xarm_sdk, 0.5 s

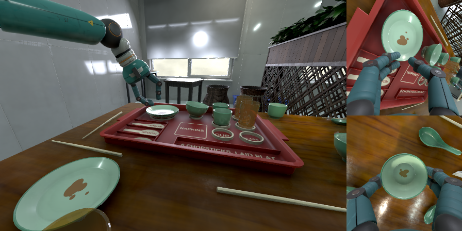R 533 -577 826, 25 4 -97, 17 -98 1, 82, tips 0 -51 145, 12 48 146, -12 47 147. L 677 72 840, 25 -45 -86, 24 -83 51, 16, tips 0 17 145, 12 -16 146, -12 -17 147. Base. Head 0 21. Camera 190 0 956, 94 0 -35, 0 -100 0
right.set_servo_cartesian([533.4, -576.8, 825.5, 179.5, -14.4, 10.1])
right.set_gripper_position(550)
right.move_thumb(0.0, -50.8, 145.1)
right.move_index(11.5, 48.3, 146.3)
right.move_middle(-11.5, 47.4, 146.5)
left.set_servo_cartesian([677.4, 71.6, 840.5, 149.4, -5.6, 19.4])
left.set_gripper_position(110)
left.move_thumb(0.0, 17.0, 145.5)
left.move_index(11.5, -16.2, 146.4)
left.move_middle(-11.5, -16.6, 146.7)
base.move(0.0, 0.0, 0.0)
head.move(-0.1, 20.6)

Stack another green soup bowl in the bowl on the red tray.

right.set_servo_cartesian([533.4, -577.0, 826.1, 179.6, -14.4, 10.1])
right.set_gripper_position(452)
right.move_thumb(0.0, -37.8, 145.2)
right.move_index(11.5, 30.3, 145.3)
right.move_middle(-11.5, 31.4, 145.5)
left.set_servo_cartesian([692.3, -19.9, 847.6, 169.4, -16.8, -16.9])
left.set_gripper_position(108)
left.move_thumb(0.0, 16.3, 144.8)
left.move_index(11.5, -16.1, 146.4)
left.move_middle(-11.5, -16.8, 146.8)
base.move(-0.1, -0.1, 0.0)
